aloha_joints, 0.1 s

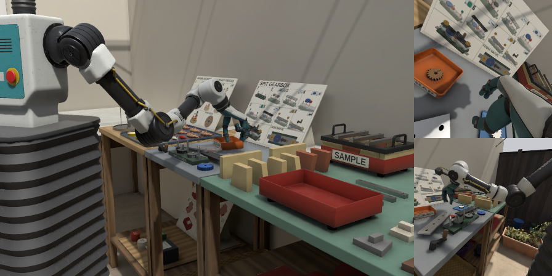R joints 29 22 83 -4 -82 40, 551 -452 67, 1 1 -100, 69 -72 0, 47, tips 15 16 124, 24 77 125, 7 78 126, -10 41 65, -22 39 58. Torso joints 377. Base. Camera -911 -945 386, 90 38 -20, 38 -92 -1
[0.500, 0.380, 1.441, -0.065, -1.431, 0.706, 0.49, 0.015, 0.016, 0.124, 0.024, 0.077, 0.125, 0.007, 0.078, 0.126, -0.010, 0.041, 0.065, -0.022, 0.039, 0.058, 0.377, 0.000, 0.000, 0.000]

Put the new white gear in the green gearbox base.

[0.448, 0.412, 1.466, -0.195, -1.610, 1.065, 0.49, 0.015, 0.016, 0.124, 0.024, 0.077, 0.125, 0.007, 0.079, 0.126, -0.010, 0.040, 0.066, -0.021, 0.039, 0.060, 0.377, 0.000, 0.000, 0.000]
